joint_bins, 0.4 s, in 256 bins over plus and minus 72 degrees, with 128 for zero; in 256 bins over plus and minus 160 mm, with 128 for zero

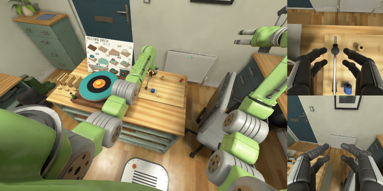R joints 20 33 49 67 64 -109 109, 727 -305 451, 87 20 -45, 22 -98 0, 30, tips 18 -23 147, 18 23 147, -18 23 147, -18 -23 147. L joints -6 42 37 18 23 -87 121, 774 139 103, 40 0 -91, -1 -100 0, 41, tips 18 29 147, 18 -29 147, -18 -29 147, -18 29 147. Torso joints 729. Base. Head 15 54. Camera 106 18 706, 57 15 -81, 26 -97 0

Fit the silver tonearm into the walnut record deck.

128 128 128 128 128 128 128 60 128 128 128 128 128 128 128 128 128 128 128 128 128 128 121 129 124 137 125 84 128 128 128 128 128 128 128 128 128 128 128 128 128 128 128 128 128 128
